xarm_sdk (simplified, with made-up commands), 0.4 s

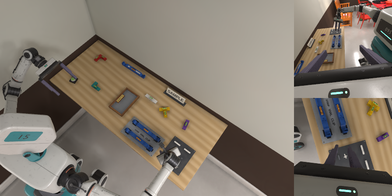R 463 -533 67, 34 30 -89, 82 -57 12, 37. L 452 126 364, -10 -86 -51, -99 10 1, 128. Base. Camera 95 -633 1439, 41 24 -88, 48 -87 -2
right.set_servo_cartesian([463.1, -533.0, 66.5, 172.3, -25.6, 58.6])
right.set_gripper_position(247)
left.set_servo_cartesian([451.9, 126.1, 363.6, 178.3, -59.5, -94.5])
left.set_gripper_position(850)
base.move(0.0, 0.0, 0.0)

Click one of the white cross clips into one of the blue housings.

right.set_servo_cartesian([442.7, -583.2, 65.5, 175.0, -18.7, 72.8])
left.set_servo_cartesian([451.9, 126.1, 363.5, 178.3, -59.5, -94.5])
base.move(0.3, 0.0, 0.0)
